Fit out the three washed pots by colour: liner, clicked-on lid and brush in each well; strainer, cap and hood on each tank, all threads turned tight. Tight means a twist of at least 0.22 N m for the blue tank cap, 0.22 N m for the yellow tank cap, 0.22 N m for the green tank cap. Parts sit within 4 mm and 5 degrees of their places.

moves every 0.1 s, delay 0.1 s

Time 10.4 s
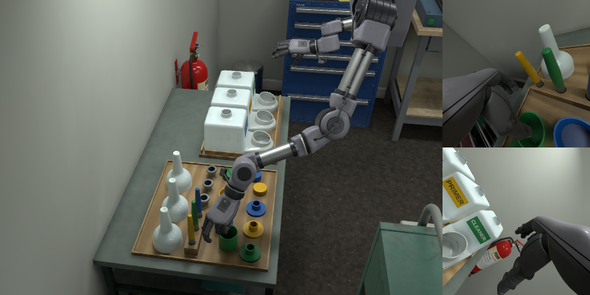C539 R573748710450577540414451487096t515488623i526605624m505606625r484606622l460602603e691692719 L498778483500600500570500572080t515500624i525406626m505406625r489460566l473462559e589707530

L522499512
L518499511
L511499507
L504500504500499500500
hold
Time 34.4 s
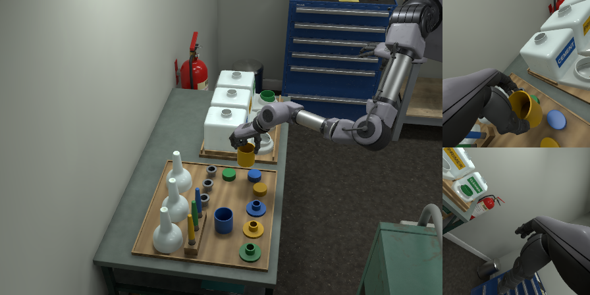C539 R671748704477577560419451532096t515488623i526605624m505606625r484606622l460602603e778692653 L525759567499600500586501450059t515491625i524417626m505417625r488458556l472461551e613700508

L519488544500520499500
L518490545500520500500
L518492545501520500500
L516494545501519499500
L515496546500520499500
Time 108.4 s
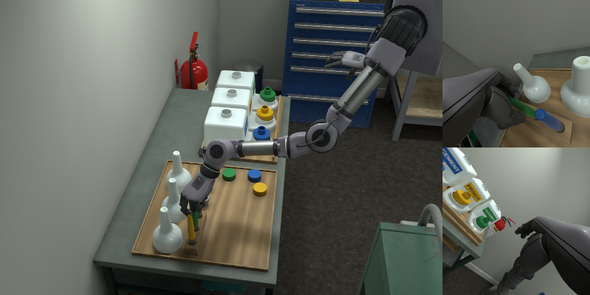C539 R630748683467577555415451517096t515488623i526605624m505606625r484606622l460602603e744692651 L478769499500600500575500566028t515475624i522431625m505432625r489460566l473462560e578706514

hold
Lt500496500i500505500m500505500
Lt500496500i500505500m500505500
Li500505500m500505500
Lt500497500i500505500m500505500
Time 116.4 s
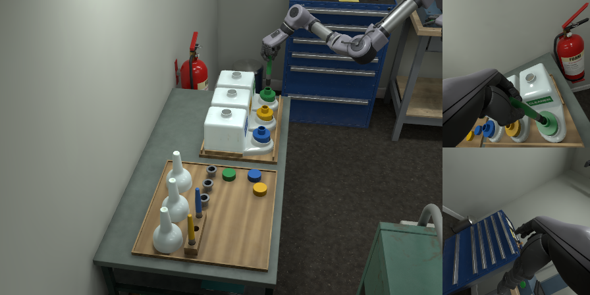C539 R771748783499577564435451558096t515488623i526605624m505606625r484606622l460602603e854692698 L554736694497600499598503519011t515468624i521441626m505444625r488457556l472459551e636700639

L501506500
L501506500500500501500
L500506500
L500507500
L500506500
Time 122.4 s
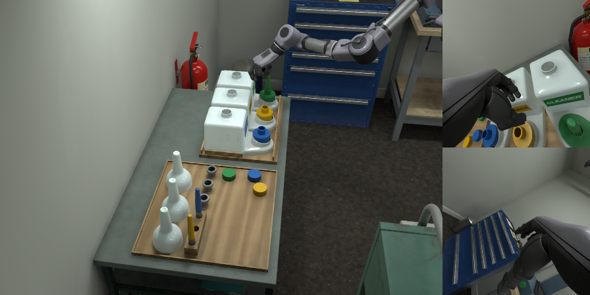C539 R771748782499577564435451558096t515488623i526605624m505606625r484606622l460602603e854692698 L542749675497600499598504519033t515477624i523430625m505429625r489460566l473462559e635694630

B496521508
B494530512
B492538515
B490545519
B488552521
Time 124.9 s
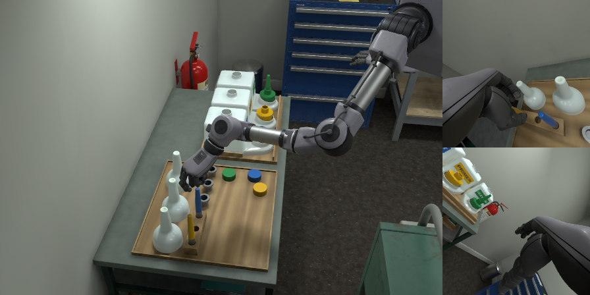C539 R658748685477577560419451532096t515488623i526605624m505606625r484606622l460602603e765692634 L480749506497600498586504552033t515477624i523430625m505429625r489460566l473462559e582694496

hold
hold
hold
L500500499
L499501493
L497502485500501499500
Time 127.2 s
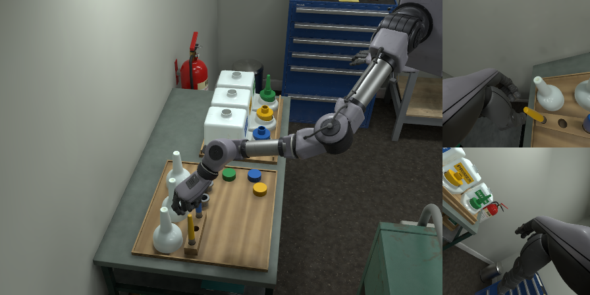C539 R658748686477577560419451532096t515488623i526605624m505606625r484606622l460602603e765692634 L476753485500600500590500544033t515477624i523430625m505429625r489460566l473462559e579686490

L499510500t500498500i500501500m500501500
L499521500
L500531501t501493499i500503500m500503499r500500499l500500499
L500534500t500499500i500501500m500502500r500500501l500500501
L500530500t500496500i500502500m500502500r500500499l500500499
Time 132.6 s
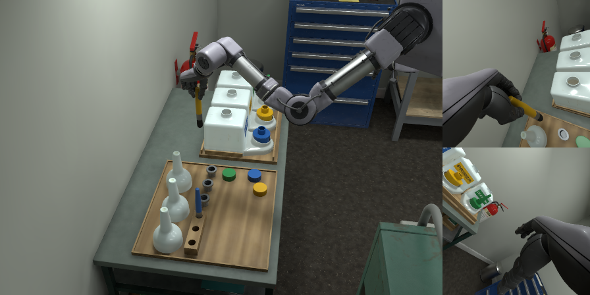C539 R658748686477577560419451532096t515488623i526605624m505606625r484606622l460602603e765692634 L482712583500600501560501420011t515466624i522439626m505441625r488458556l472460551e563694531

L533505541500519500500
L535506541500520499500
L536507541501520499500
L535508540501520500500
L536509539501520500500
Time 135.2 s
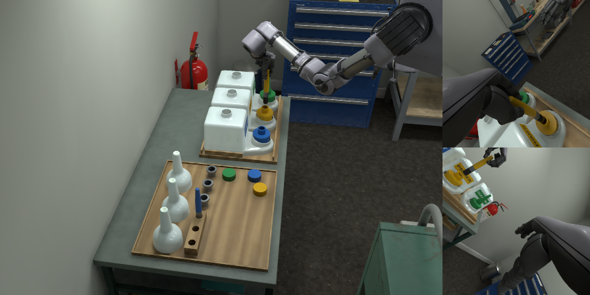C539 R658748686477577560419451532096t515488623i526605624m505606625r484606622l460602603e765692634 L548737656501600503451503413011t515466624i522439626m505441625r488458556l472460551e597702590

L499506499
L500506500
L500506500499500501500
L500506500
L500506501500500500500
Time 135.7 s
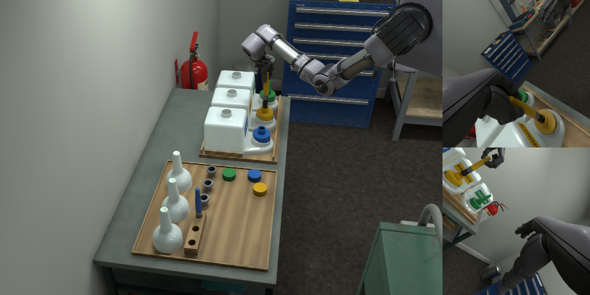C539 R658748686477577560419451532096t515488623i526605624m505606625r484606622l460602603e765692634 L547740656501600502451503413011t515466624i522439626m505441625r488458556l472460551e597703589

L500506500
L500506500
L500505500
hold
hold
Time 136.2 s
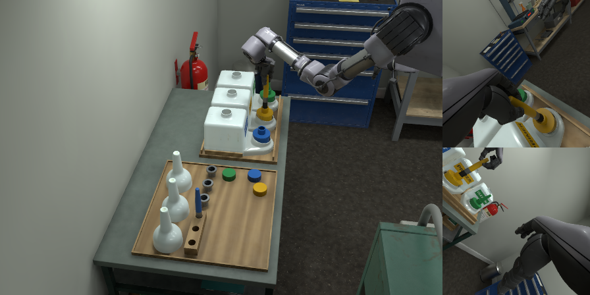C539 R658748686477577560419451532096t515488623i526605624m505606625r484606622l460602603e765692634 L548743656501600502451503413011t515466624i522439626m505441625r488458556l472460551e597703589

hold
L500508500
L500516500
L500524500
L500526500
L500527500
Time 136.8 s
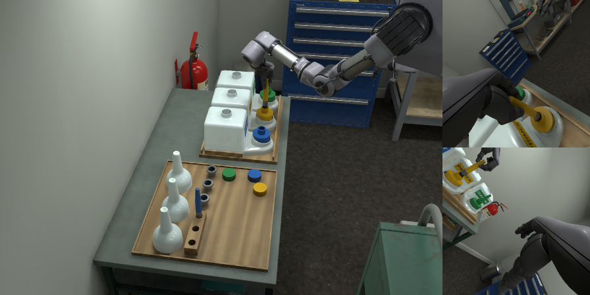C539 R658748686477577560419451532096t515488623i526605624m505606625r484606622l460602603e765692634 L547749656501600502451503413011t515466624i522439626m505441625r488458556l472460551e597703588

L500527500
L500525500
L500523500
L500517500
L500511500
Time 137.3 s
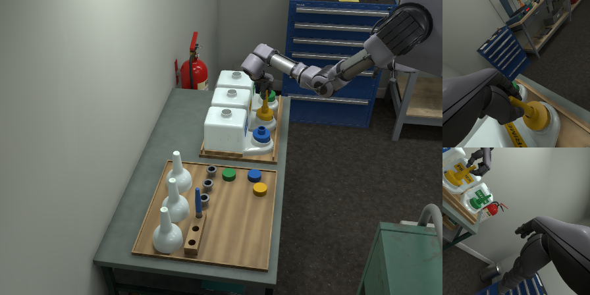C539 R658748686477577560419451532096t515488623i526605624m505606625r484606622l460602603e765692634 L548762656501600502451503413011t515466624i522439626m505441625r488458556l472460551e595703587

L500505500
L500502500
hold
hold
Lt502488496i499508497m500505498r500499500
Lt501496499i500503499m500502499
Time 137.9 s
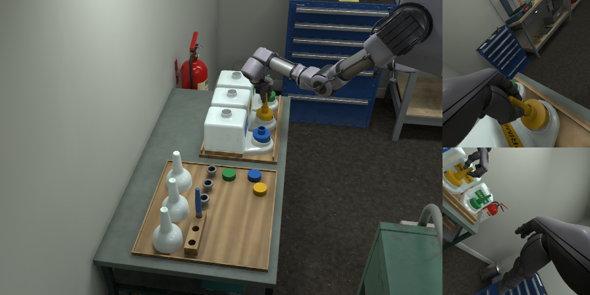C539 R658748686477577560419451532096t515488623i526605624m505606625r484606622l460602603e765692634 L547766656501600502451503413011t515466624i522439626m505441625r488458556l472460551e595703587

Lt500501500i500499500m500499500r500501500
Lr500501500
Li500499500m500499500
Lt500501500i500499500m500499500
Lt500503500i500497500m500497500
Lt500507500i501494500m500492500r500501503l500501502
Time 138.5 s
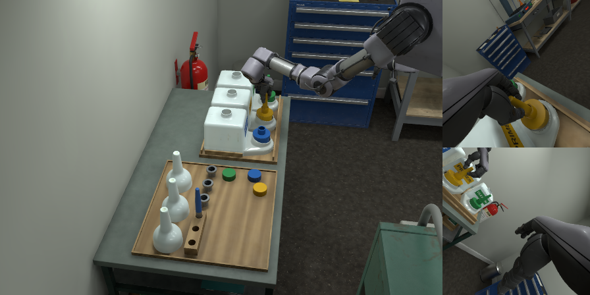C539 R658748686477577560419451532096t515488623i526605624m505606625r484606622l460602603e765692634 L547765656501600502452503413015t515468625i522436626m505439625r488458556l472460551e595703587

Lm500492500r500501505l500501504
Li500497500m500495500r500502506l500501505
Lr500501506l500501505
Lr500500505l500501504
hold
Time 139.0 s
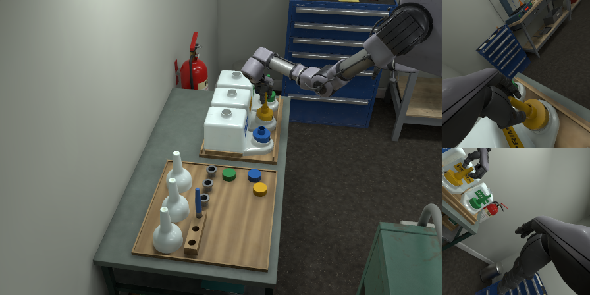C539 R658748686477577560419451532096t515488623i526605624m505606625r484606622l460602603e765692634 L548766656501600502451503413028t515474624i522431626m505432625r489460564l473462557e595703587

hold
Ll500500501
hold
hold
hold
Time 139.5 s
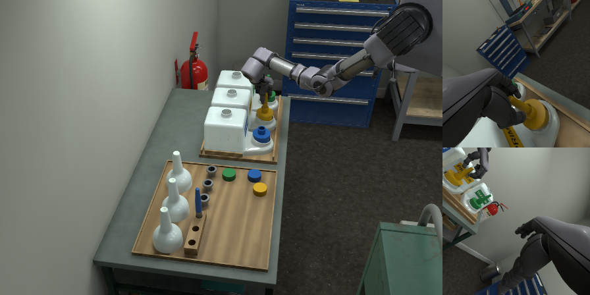C539 R658748686477577560419451532096t515488623i526605624m505606625r484606622l460602603e765692634 L547766656501600502451503413028t515475624i522431626m505432625r489460566l473462560e595703587

hold
L500489500t500501500m500499500
L500477500t500503500i500498500m500498500
L499465499m500498500
L497458495500499500500
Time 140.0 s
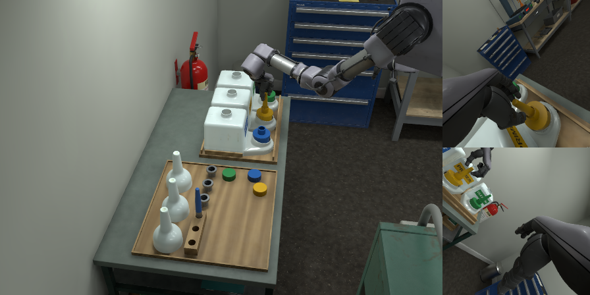C539 R658748686477577560419451532096t515488623i526605624m505606625r484606622l460602603e765692634 L547760656501600503452503413031t515476624i523430626m505430625r489460566l473462560e596704587

L491459483500496500500
L486467470499493499500
L480476457499488499500
L476481452499484499500
L475487447499481499500
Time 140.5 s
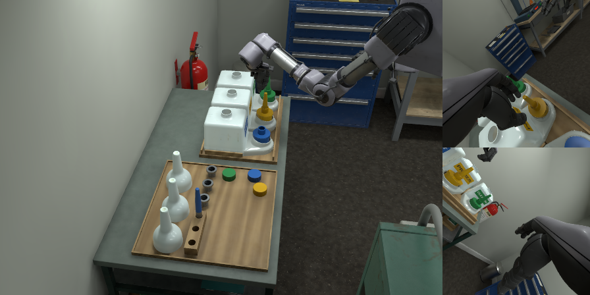C539 R658748686477577560419451532096t515488623i526605624m505606625r484606622l460602603e765692634 L541742642500600502463502407033t515478625i523429626m505429625r489460566l473462560e596708580

L474490446499480499500
L475494448500481500500
L475497448500481500500
L475499448499481500500
L474500447499480499500
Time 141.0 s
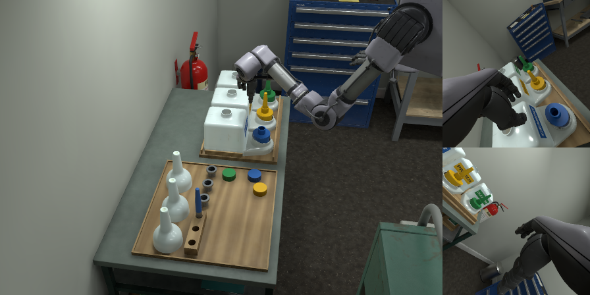C539 R658748686477577560419451532096t515488623i526605624m505606625r484606622l460602603e765692634 L528738615500600502497502400033t515478625i523429626m505429625r489460566l473462560e590714554

L475502448500481500500
L475504446500481500500
L475506446500480500500
L474507448499480500500
L474508448499481500500
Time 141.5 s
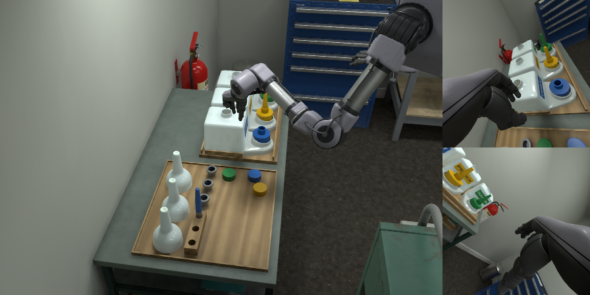C539 R658748686477577560419451532096t515488623i526605624m505606625r484606622l460602603e765692634 L515740588501600501531501405033t515478624i523429626m505429625r489460566l473462560e586710522

L475508447500481500500
L475509447500480500500
L475510447499480500500
L475510448499480501500
L475509449500481501500
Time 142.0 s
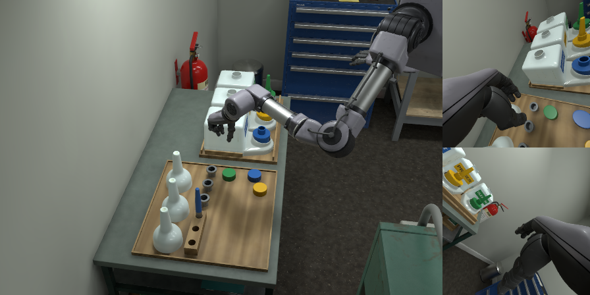C539 R658748686477577560419451532096t515488623i526605624m505606625r484606622l460602603e765692634 L503744561501600500562500421033t515478625i523429626m505429625r489460566l473462560e584697498

L475510448500481501500
L475510447499480500500
L476509448499481500500
L476509448499482501500
L476509449499485501500
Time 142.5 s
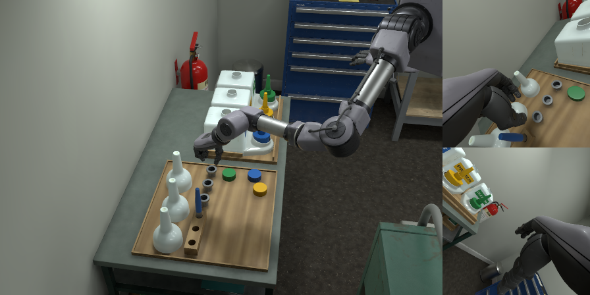C539 R658748686477577560419451532096t515488623i526605624m505606625r484606622l460602603e765692634 L490749534501600500585500447033t515478625i523429626m505429625r489460566l473462560e583686487

L478509452499488500500
L481507462500493500500
L487505473
L494503487
L498501495
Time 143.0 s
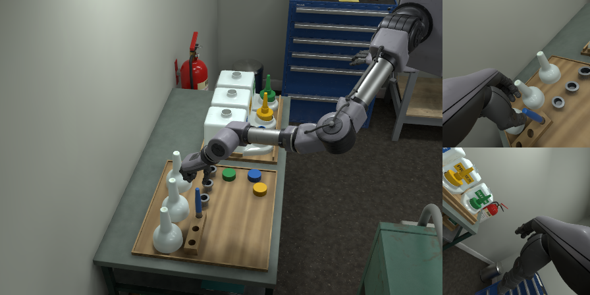C539 R658748686477577560419451532096t515488623i526605624m505606625r484606622l460602603e765692634 L481753514501600501591500460033t515478624i523429626m505429625r489460566l473462560e580683487

hold
hold
L500509500t500497500i500503500m500502500
L500520500t500495499i500504499m500502499
L500532501t500498500i500502500m500502500
L500535501
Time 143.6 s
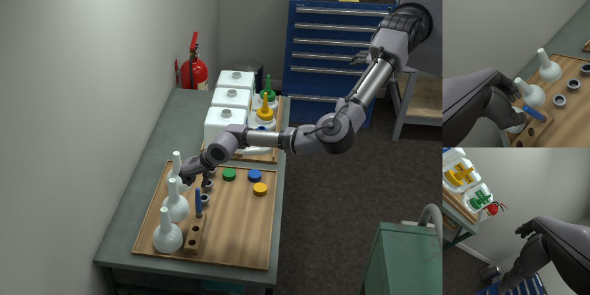C539 R658748686477577560419451532096t515488623i526605624m505606625r484606622l460602603e765692634 L481756514500600500591500459029t515475624i522431626m505431625r489460566l473462560e580686489

L500531501
L500522500499500501500
L500511500
hold
L500500500
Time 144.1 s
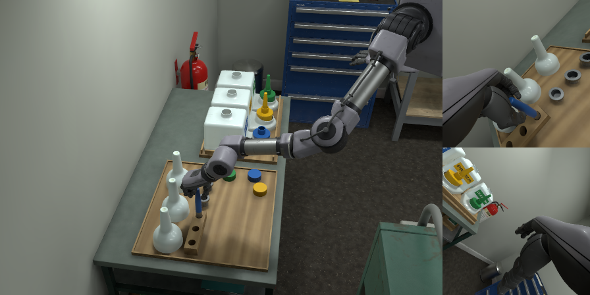C539 R658748686477577560419451532096t515488623i526605624m505606625r484606622l460602603e765692634 L481769514500600500591500459029t515475624i522431626m505432625r489460566l473462560e579694499

hold
Lt500498500i500504500m500502500
Lt500495500i499507500m500505500
Li499507500m500505500
Lt500495500i499507500m500505500
Lt500496500i499507499m500505500
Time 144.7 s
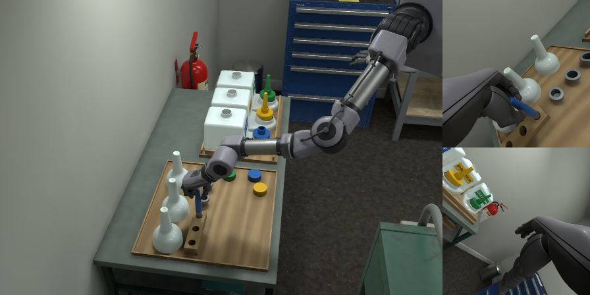C539 R658748686477577560419451532096t515488623i526605624m505606625r484606622l460602603e765692634 L481769514500600500591500459020t515471624i522437626m505436625r489460566l473462560e579694499

Lt500495500i499508499m500505500
Lt501500500i500502499m500506500
Lt501500499m500506499
Lm500506500
Lt500493498i500504499m500501499
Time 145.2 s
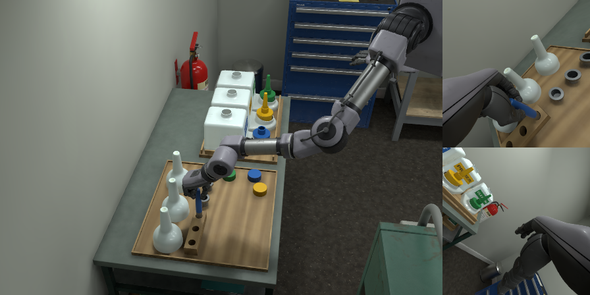C539 R658748686477577560419451532096t515488623i526605624m505606625r484606622l460602603e765692634 L481769514500600500591500459014t515471625i521441626m505443626r489460566l473462560e579694499

Lt500487497i500506498m500502498r500500498l500500498
Lt501484496i499507498m500503497r500500497
L500498500t501486497m500505498l500500497
L500489500t502487497r500500497
L500478500i499508498r500500497l500500498
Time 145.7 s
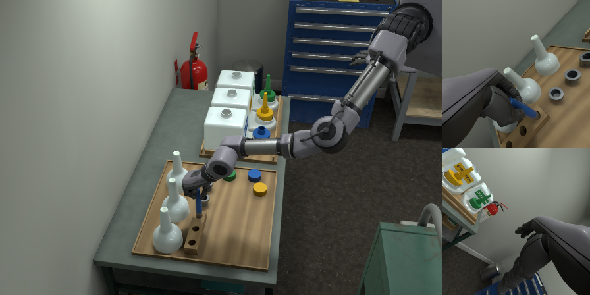C539 R658748686477577560419451532096t515488623i526605624m505606625r484606622l460602603e765692634 L481769514500600500591500459011t514469624i521442626m505443625r489460563l473462557e579694499

L500467501i499509497m500506497l500500498
L502461505t502486496m500507497r500500497l500500498
L509461517500503500500t502485496l500500498
L517464530501506500500t502483495i499510496m500507496r500499497l500499498
L523471541501510499500l500499498
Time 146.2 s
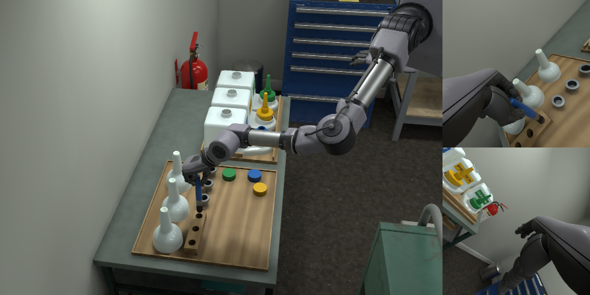C539 R658748686477577560419451532096t515488623i526605624m505606625r484606622l460602603e765692634 L482753517499600499591500458011t515469625i521442626m505444625r489460559l473462554e581684487

L525474546501512499500r500499498l500499498
L526478547501513500500r500499499
L527480548501514500500
L528483549501514500500r500499499l500499499
L528484551501514500500
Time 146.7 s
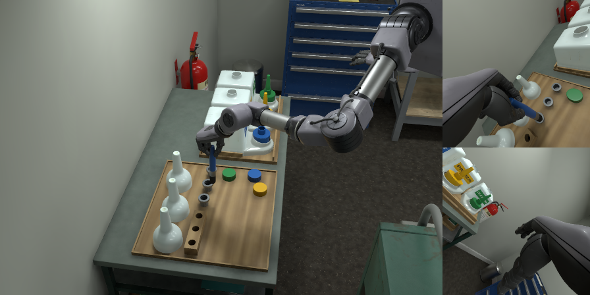C539 R658748686477577560419451532096t515488623i526605624m505606625r484606622l460602603e765692634 L495740539499600500581501441011t514469625i521442626m505444625r488458556l473461552e581677480

L529487551501513500500
L529490550501513499500
L530492550500513500500
L530494549500513500500
L531497550501513500500
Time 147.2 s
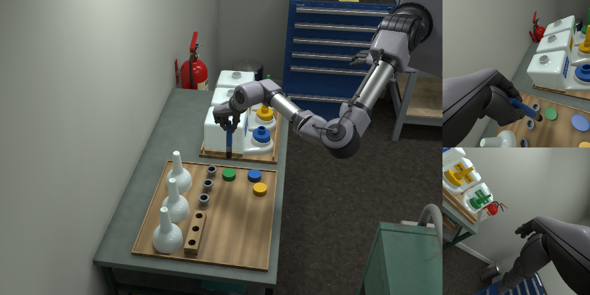C539 R658748686477577560419451532096t515488623i526605624m505606625r484606622l460602603e765692634 L509734565499600501565501424011t514469625i521442626m505444625r488457556l472460551e585692490

L531500550501514500500
L531501550500514500500
L531502550500513500500
L532503551500513500500
L532504549500513500500
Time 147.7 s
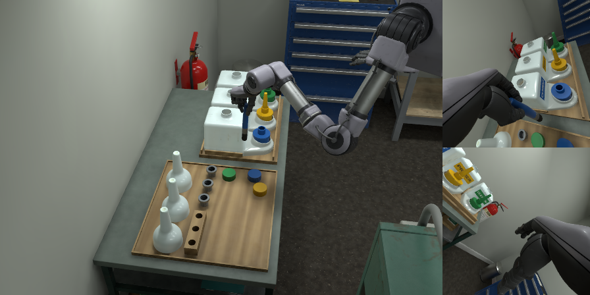C539 R658748686477577560419451532096t515488623i526605624m505606625r484606622l460602603e765692634 L525734591498600502545502411011t514469625i521442626m505444625r488457556l472460551e594714519

L531504548500511500500
L529504545500509500500
L523503536
L516502526500503500500
L508502512
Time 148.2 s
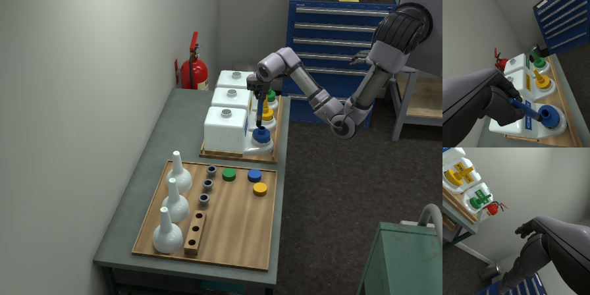C539 R658748686477577560419451532096t515488623i526605624m505606625r484606622l460602603e765692634 L540735614498600502529503404011t514469625i521442626m505444625r488457556l472460551e608721552

hold
L500500500
hold
hold
L500502500
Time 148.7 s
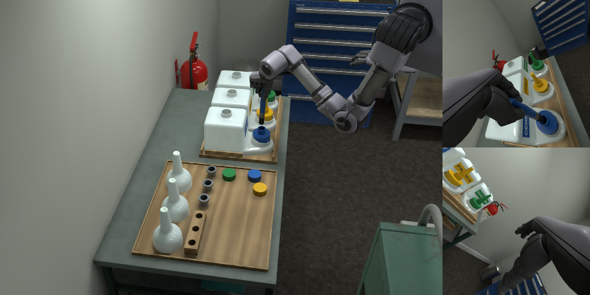C539 R658748686477577560419451532096t515488623i526605624m505606625r484606622l460602603e765692634 L542736617498600502528502404011t514469625i521442626m505444625r488457556l472460551e611721557

L500504500
L501506500499500499500
L501506501
L500506501
L500506500
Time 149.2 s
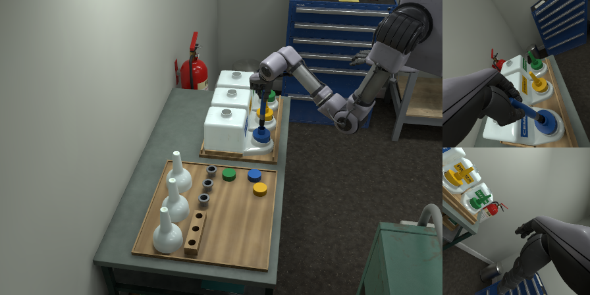C539 R658748686477577560419451532096t515488623i526605624m505606625r484606622l460602603e765692634 L542738617499600501528501404011t514469625i521442626m505444625r488457556l472460551e611721557

L500506500
L500506500
L500507500
L500507500
L500506500
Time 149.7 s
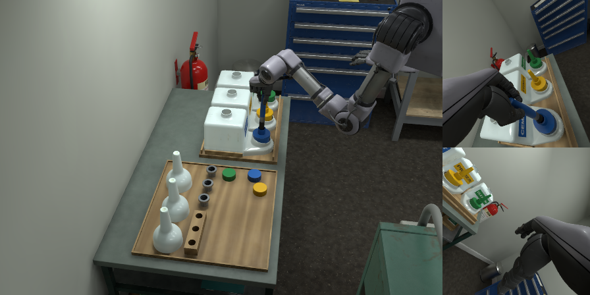C539 R658748686477577560419451532096t515488623i526605624m505606625r484606622l460602603e765692634 L542742617499600501528501404011t514469625i521442626m505444625r488457556l472460551e612721557

L500504500
hold
L500501500
hold
L500500500
L500503500
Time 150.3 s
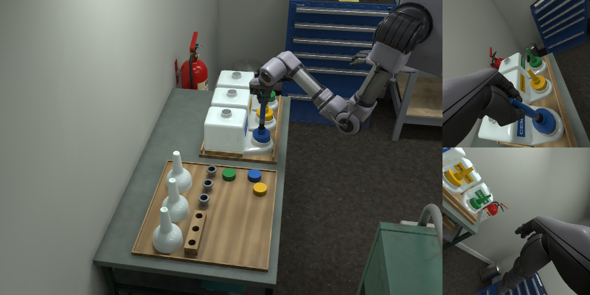C539 R658748686477577560419451532096t515488623i526605624m505606625r484606622l460602603e765692634 L542743617499600501528501404011t514469625i521442626m505444625r488457556l472460551e613721556

L500511500
L500519500
L500524500
L500527500
L500529499
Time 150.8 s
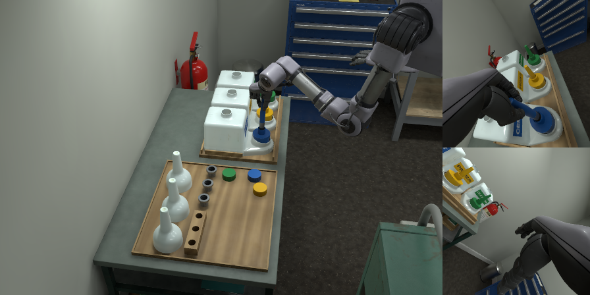C539 R658748686477577560419451532096t515488623i526605624m505606625r484606622l460602603e765692634 L542750618499600501528501404011t514469625i521442626m505444625r488457556l472460551e614722555

L500528499
L500524500
L500520500
L500515500
L500509500
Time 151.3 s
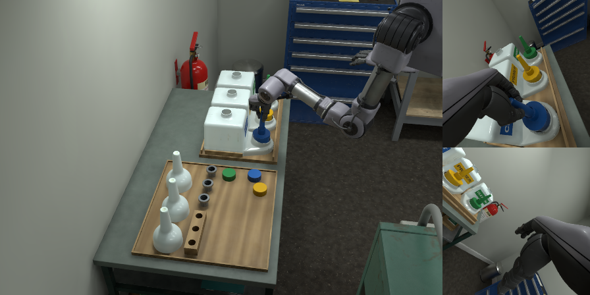C539 R658748686477577560419451532096t515488623i526605624m505606625r484606622l460602603e765692634 L542763617500600501528501404011t514469625i521442626m505444625r488457556l472460551e616722553

L500504500
hold
hold
Lt502490497i500506498m500504498
Lt500499500i500501500m500501500
Lt500501500i500499500m500499500
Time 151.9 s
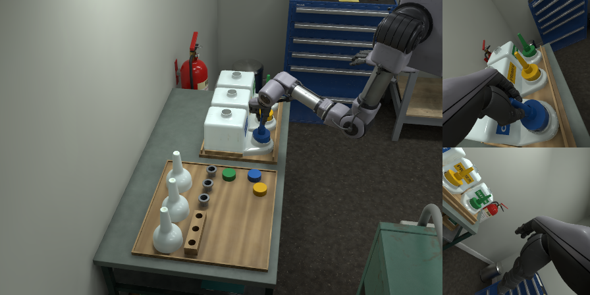C539 R658748686477577560419451532096t515488623i526605624m505606625r484606622l460602603e765692634 L542765617499600501528501404011t514469625i521442626m505444625r488457556l472460551e616722553

hold
Lt500501500i500499500m500499500
Li500499500m500499500
Lt500504500i500495500m500495500
Lt500507499i501491499m500489499r500502505l500501504
Lt501505500m500491500r500503506l501502505
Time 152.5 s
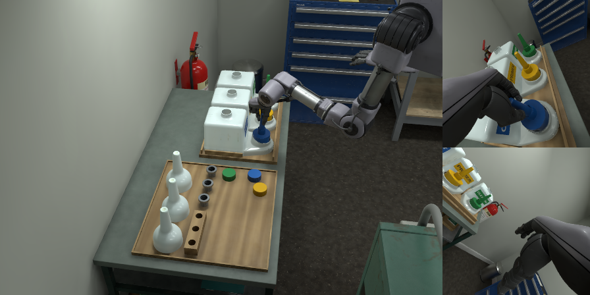C539 R658748686477577560419451532096t515488623i526605624m505606625r484606622l460602603e765692634 L542765617499600501528501404017t514472625i522439626m505441625r488457556l472460551e616722553

Lt501501500r500502508l501502506
Li500499500r500500506l500501505
Lt500498500
Lr500500502
hold
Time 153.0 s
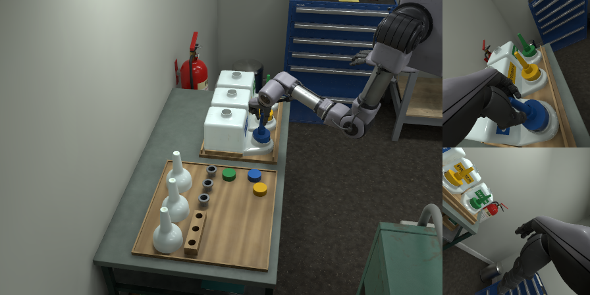C539 R658748686477577560419451532096t515488623i526605624m505606625r484606622l460602603e765692634 L542765617499600501528501404029t515476625i522432625m505432625r489460565l473463559e616722553

hold
hold
L500490500t500503500i500497500m500497500
L500478500t500506500i501493500m500493500
L499466500t500509500i501491500m500490500
L497462497499499500500t500511500i501490500m500489500
